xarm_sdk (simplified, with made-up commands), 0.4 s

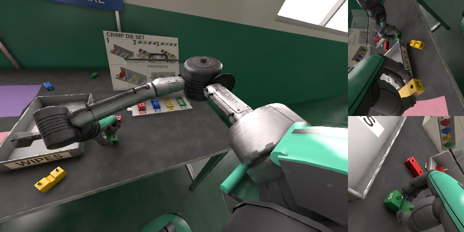R 484 -60 20, -10 -23 -97, 92 -39 0, 18, tips 15 31 124, 24 64 125, 7 64 125, -9 40 60, -21 39 55. L 468 301 134, 26 -2 -97, 9 100 0, 18, tips 15 -30 124, 25 -62 125, 5 -63 125, -11 -43 56, -22 -42 51. Base. Head -37 33. Camera 172 -54 407, 52 -51 -68, -59 -79 14
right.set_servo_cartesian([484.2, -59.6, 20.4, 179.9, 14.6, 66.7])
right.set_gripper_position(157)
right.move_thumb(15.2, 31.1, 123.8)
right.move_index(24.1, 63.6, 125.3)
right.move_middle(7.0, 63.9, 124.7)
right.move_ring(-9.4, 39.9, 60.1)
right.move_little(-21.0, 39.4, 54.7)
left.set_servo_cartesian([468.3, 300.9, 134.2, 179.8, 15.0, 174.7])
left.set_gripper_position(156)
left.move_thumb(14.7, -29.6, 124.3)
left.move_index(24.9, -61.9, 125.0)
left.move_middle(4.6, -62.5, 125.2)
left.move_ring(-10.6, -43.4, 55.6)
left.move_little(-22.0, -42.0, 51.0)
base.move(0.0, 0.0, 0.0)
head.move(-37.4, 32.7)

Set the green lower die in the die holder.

right.set_servo_cartesian([483.9, -60.2, 44.3, 180.0, 14.6, 66.8])
right.set_gripper_position(27)
right.move_thumb(19.2, 65.9, 107.0)
right.move_index(20.9, 44.4, 118.2)
right.move_middle(5.4, 45.7, 116.0)
right.move_ring(-9.4, 40.9, 57.1)
right.move_little(-21.0, 40.4, 52.7)
left.set_servo_cartesian([468.0, 300.9, 134.9, 179.8, 15.0, 174.7])
left.set_gripper_position(27)
left.move_thumb(19.4, -66.7, 107.2)
left.move_index(21.3, -43.7, 117.4)
left.move_middle(5.2, -43.5, 115.4)
left.move_ring(-10.8, -43.7, 55.3)
left.move_little(-21.2, -41.1, 51.6)
base.move(-0.2, -0.2, 0.0)
